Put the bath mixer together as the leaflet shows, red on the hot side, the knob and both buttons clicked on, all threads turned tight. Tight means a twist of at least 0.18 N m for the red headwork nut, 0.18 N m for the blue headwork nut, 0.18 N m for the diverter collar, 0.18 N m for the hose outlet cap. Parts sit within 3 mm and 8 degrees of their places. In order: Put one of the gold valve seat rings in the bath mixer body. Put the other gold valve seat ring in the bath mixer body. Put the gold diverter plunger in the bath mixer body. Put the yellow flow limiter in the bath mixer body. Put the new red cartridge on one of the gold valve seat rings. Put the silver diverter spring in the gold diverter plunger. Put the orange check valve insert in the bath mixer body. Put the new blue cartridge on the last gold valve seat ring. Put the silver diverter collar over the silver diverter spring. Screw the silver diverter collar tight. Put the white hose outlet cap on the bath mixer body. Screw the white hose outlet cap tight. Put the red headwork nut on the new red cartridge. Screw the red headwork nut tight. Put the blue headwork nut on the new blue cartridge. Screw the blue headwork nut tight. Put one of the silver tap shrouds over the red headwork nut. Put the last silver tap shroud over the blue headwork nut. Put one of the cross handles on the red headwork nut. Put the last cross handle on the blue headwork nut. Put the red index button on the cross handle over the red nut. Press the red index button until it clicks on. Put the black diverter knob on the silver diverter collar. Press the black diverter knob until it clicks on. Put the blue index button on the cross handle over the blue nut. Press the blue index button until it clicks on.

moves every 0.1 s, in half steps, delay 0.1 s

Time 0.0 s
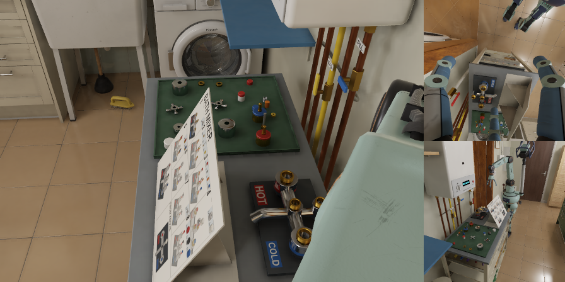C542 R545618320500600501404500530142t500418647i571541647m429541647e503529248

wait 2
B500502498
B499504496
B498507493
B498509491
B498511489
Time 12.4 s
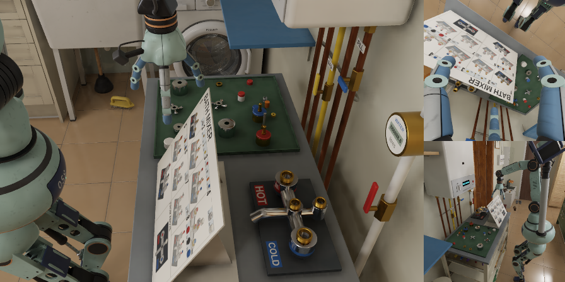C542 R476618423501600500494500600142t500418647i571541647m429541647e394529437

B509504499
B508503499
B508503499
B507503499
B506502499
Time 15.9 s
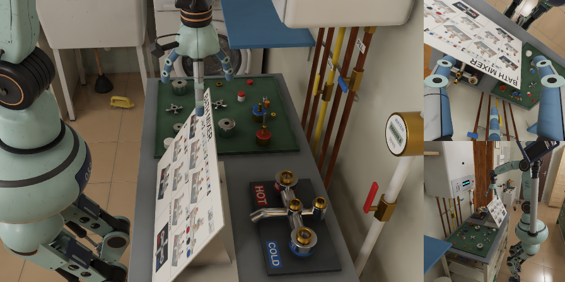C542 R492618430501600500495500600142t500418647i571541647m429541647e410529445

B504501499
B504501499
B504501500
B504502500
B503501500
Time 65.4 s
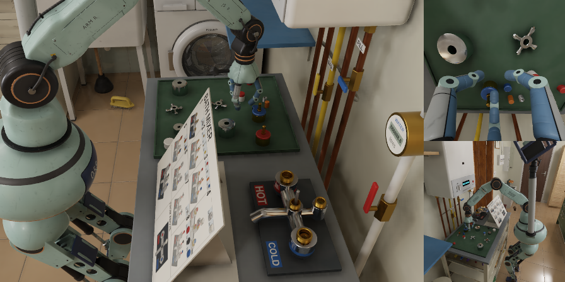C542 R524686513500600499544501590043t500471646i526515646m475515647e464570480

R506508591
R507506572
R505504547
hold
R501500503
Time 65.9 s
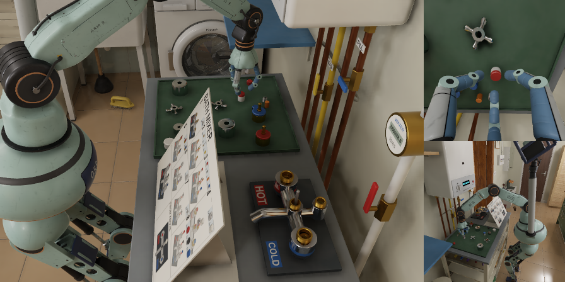C542 R525687534500600500544501590043t500471646i526515646m475515647e465580491

hold
hold
R499518497t500505500i496498500m505497500
R498534496
R498534499t500505500i496498500m505497499
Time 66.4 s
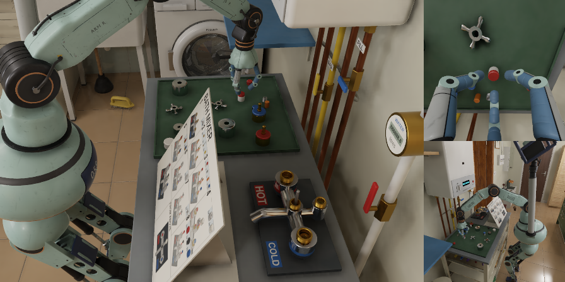C542 R525689535500600500544500590041t500472646i525515646m476514647e465581491

R500524500t500505500i496498500m505497499
R500514500t500505500i496498500m505497500
Rt500505500i496498500
Rt500505500i496497500m504498500
R500500500t500505500i496497500m505497500
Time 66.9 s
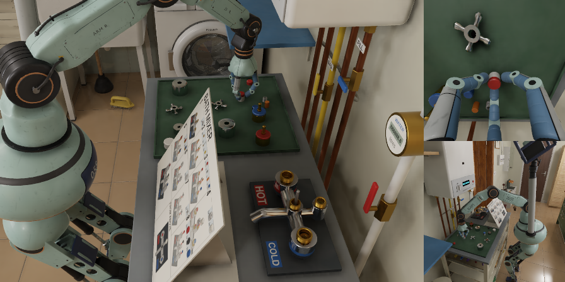C542 R525695534500600500544500590024t500481647i518511646m483510647e467584492

Rt500499500i496497500m501499500
Rt500502499i498499499m503498498
R500498500t500506497i493496497m508495496
R501482496t500509497i492496496m510495495
R501464488i492496496
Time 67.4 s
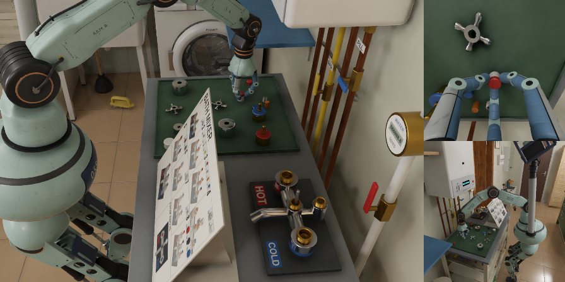C542 R525694534500600500544500590020t500483646i516509647m485509647e467584492

R504460462t500507497
R506466434i492495496m508494496
R506476412
R503482400
R502486397
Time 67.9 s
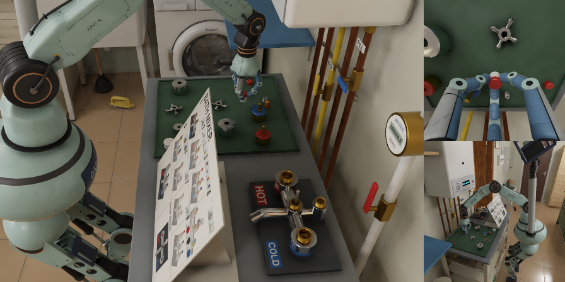C542 R526685515500600500544500590019t500483646i516509646m485509647e465572481

R502488397i491495495m509494495
R500488396t500507497m510494495
R501488399t500508496i490495495
R502488397t500506497i492496497m509495496
R504488399
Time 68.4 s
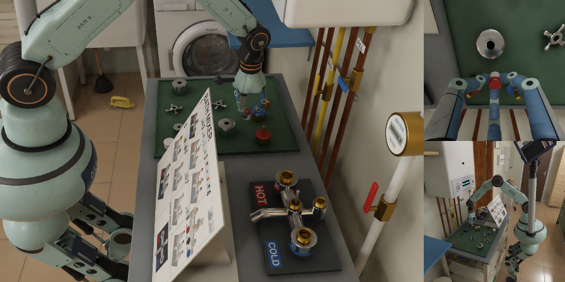C542 R527682490500600501544499590019t500483646i516509646m485509647e464564469

R505488397
R507488398i492495496
R510488396
R514488398
R520490400
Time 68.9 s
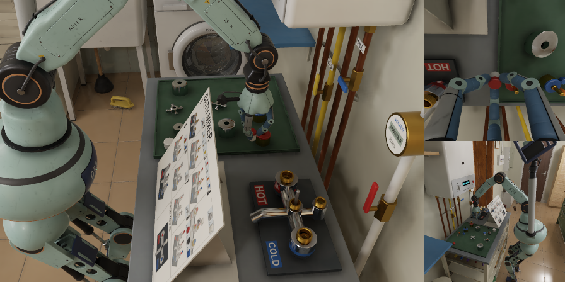C542 R528679462500600500544500590019t500483646i516509646m485509647e463560456

R524488400
R532486403
R539484408
R549476417
R555470426
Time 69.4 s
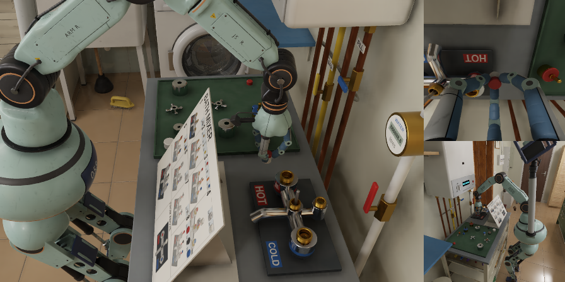C542 R537675436500600500544500590019t500483646i516509646m485509647e466562443

R552472446
R542478463
R523488484
R508496496
R500500500
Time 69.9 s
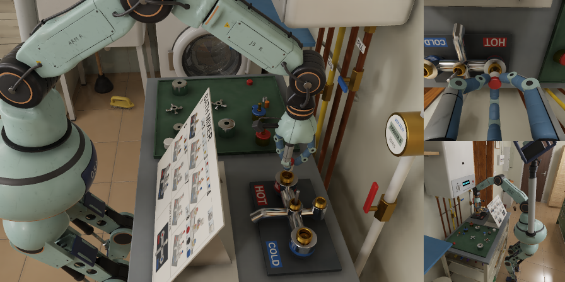C542 R547669425500600500544500590019t500483646i516509646m485509647e470569437

hold
R499504502
R499516502
R499528502
R500532500
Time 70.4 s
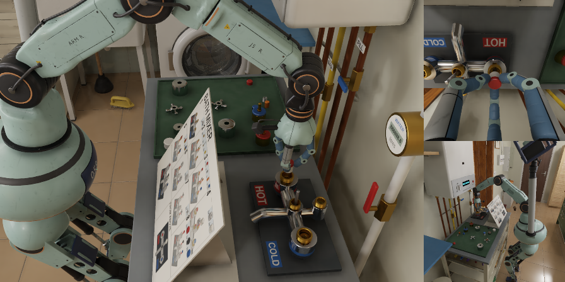C542 R547671425500600500544500590019t500483646i516509646m485509647e471569437

R502530501501500498500
R500524500
R500518500
hold
hold
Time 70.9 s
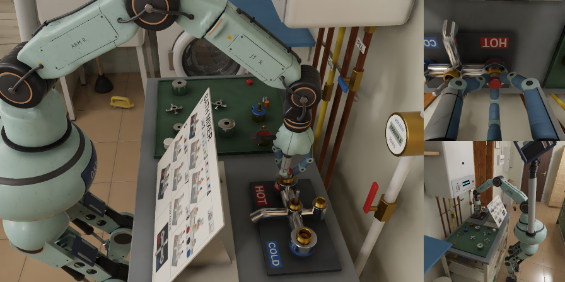C542 R547678425501600500544500590019t500483646i516509646m485509647e473572437

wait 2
R500500500t500503499i496498498m504497498
Rt500501500i499500500m501500500
Rt500498500i502501500m498501500
Rt500496500i504502500m496502500
Rt500494500i505503500m495503500
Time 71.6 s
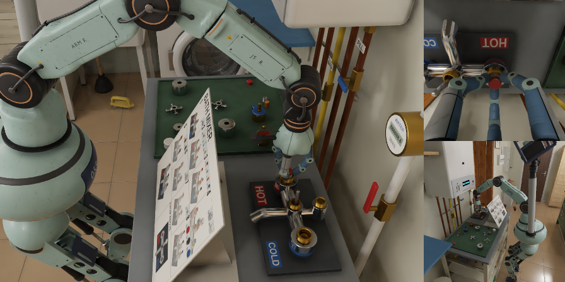C542 R547678425501600500544500590022t500482647i517510647m484509647e473572437

Ri503502500
Rm498501500
hold
R497486501
R496462502
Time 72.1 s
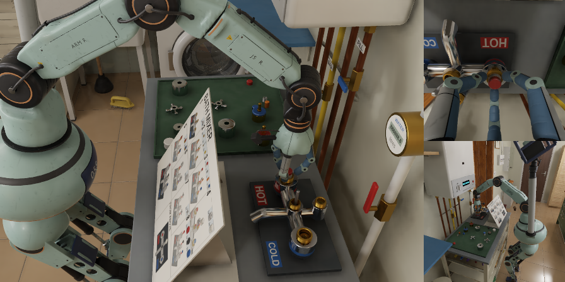C542 R547678425501600500544500590032t500476647i521512647m480512647e473572437

R485458512
R465474527502502501500
R452498545502510501500
R444520564499522502500
R444528575499530502500
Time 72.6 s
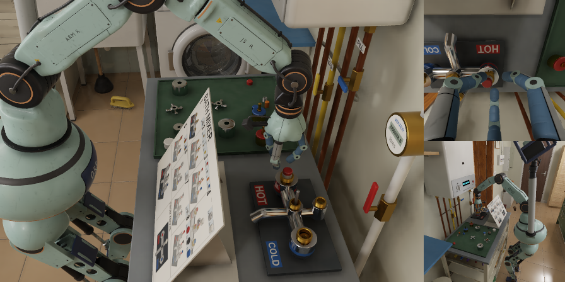C542 R541671431501600501547499588032t500476647i521512647m480512647e467564440

R451522583500534500500
R460514587500534500500
R466510593500532500500
R471508596500526500500
R474508598502514501500
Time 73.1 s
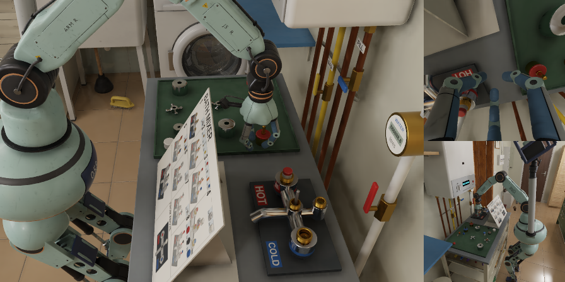C542 R527677456501600500573500569032t500476647i521512647m480512647e462557453

R480510600502506501500
R486510602
R491510603
R495510603
R501510602
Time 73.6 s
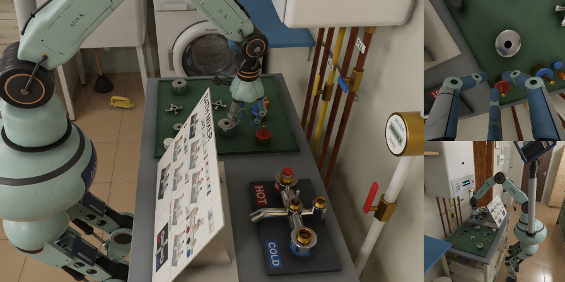C542 R523679481500600500576500565032t500476647i521512647m480512647e461559463

R506510601
R513510601
R522510600
R530514595
R539520592
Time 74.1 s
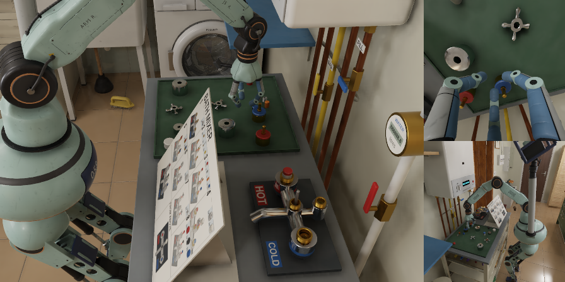C542 R526682509500600500576500565032t500476647i521512647m480512647e464568477

R551524585
R563524572
R564522556
R557516537
R540510520
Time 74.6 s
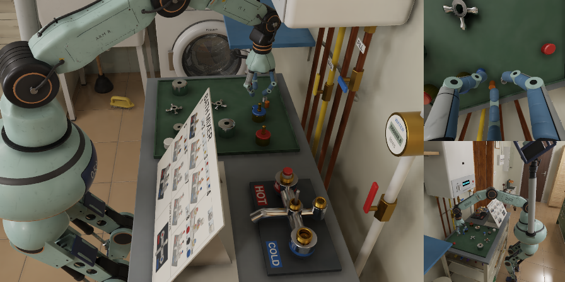C542 R540688530499600500576500565032t500476647i521512647m480512647e472591489

R517504507
hold
hold
R504520501498500499500t500505500i496498500m505497500
R504540501
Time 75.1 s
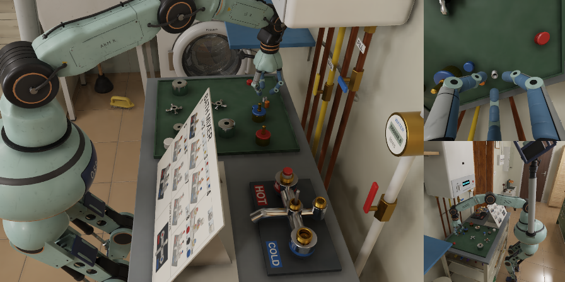C542 R545689532500600501576500565032t500476647i521512647m480512647e474602491

R502540501t500505500i496498500m505497500
R502528501t500505500i496497500m505497500
R503516499t500505500i496497500m505497500
R501508498t500505500i496497500m505497500
Rt500505500i495498500m506497499
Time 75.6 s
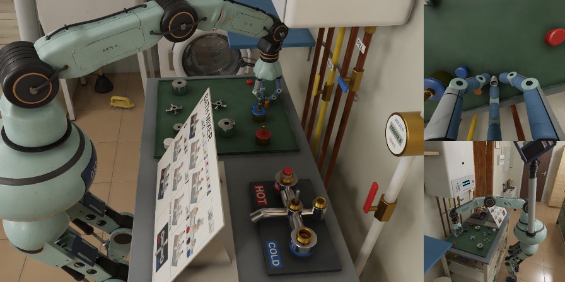C542 R546697533500600500576500565017t500484647i516509647m487508647e475607491

Ri495498500m504498499
Rt500502499i497498499m504497498
Rt500505497i493496496m508495495
R500498500t500507496i491495494m510494494
R497482498t500506497i493496496m508495495
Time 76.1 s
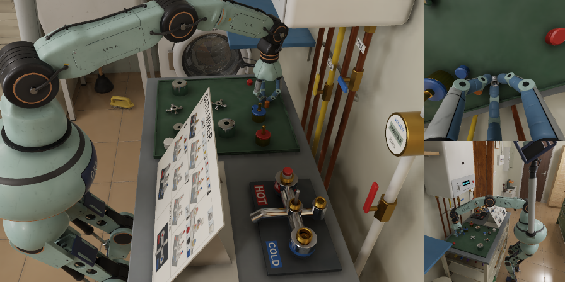C542 R546697533500600500576500565011t500487647i513507647m489506647e475607491

R490462493m508496496
R471454475500494500500i494497497
R448454455500488500500
R439460434500482500500
R440468421500478500500t500506497i492495496m509495495
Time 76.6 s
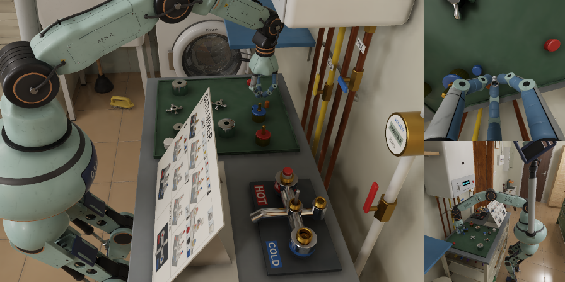C542 R540689527501600500573499568011t500487647i513507647m489506647e471589488

R448476409499476502500t500507496i491495495m510494494
R460482405499476502500m511494494
R472484399499474502500
R482488396499476502500
R490490394499478502500
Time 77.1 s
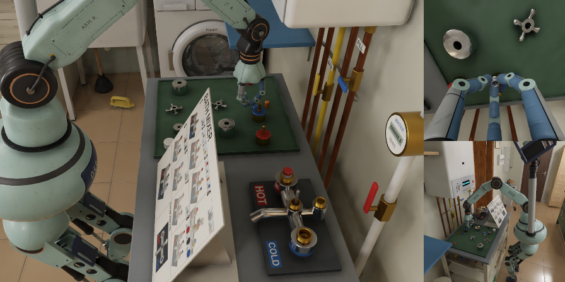C542 R527682503502600500556499583010t500487646i513507646m489506647e464566474

R496490396499482502500
R503490396499490502500
R510490393
R515490396
R518492399
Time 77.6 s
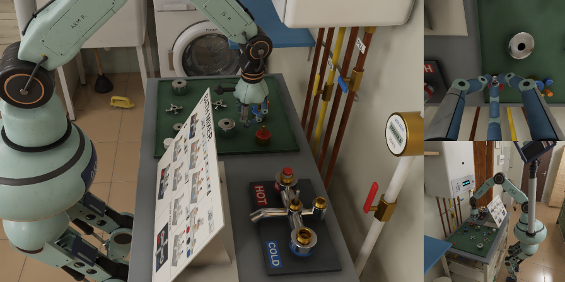C542 R527679471501600500545499589010t500487646i513507646m489506647e463559457

R522492396
R525490399
R527488400
R530486399
R531480400
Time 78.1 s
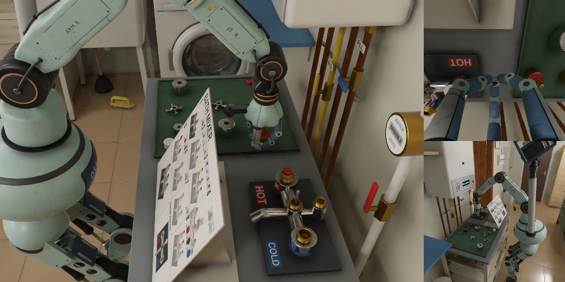C542 R533676446501600500545499589010t500487646i513507646m489506647e464560447

R532472403
R534468404500500500500
R536468408
R537468407
R536472411
